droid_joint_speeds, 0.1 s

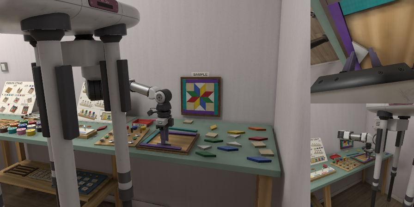R joints -34 92 106 138 101 78 -14, 502 -172 41, -1 0 -100, 100 0 -1, 37. Torso joints 666. Base. Camera -584 -583 479, 90 38 -21, 38 -93 -4

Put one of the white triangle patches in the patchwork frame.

[0.01, -0.02, 0.04, 0.00, 0.04, -0.01, -0.07, 0.53, 0.000, 0.000, 0.000, 0.00]
